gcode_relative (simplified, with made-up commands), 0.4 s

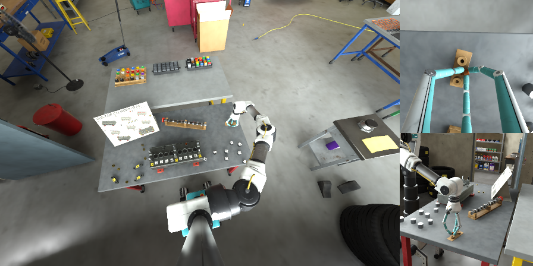R 626 -470 16, 0 0 -100, -85 52 0, 12, tips 0 -13 199, 10 6 199, -11 6 199. Base. Camera 45 -26 1140, 45 -10 -89, -23 -97 0

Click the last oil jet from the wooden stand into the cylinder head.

G91 G1 X-11.7 Y2.5 Z42.6 A-0.1 B0.1 C7.8 S0.0
M100 (middle) -1.1 0.2 0.9
